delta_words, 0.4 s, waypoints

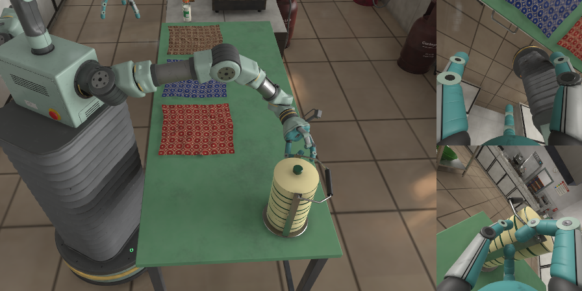R 302 832 706, 32 16 -93, -89 -30 -36, 10, tips 0 0 147, 17 9 108, -17 10 108. L -404 706 1409, 0 100 0, 90 0 -44, 142, tips 0 82 147, 71 -41 147, -71 -41 147. Base. Camera 1847, 1 74 67, 100 -1 0

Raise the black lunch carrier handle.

R left 2 near 20 close 1t500500500i499500500m500500500 L left 1 down 1 tipaway 0
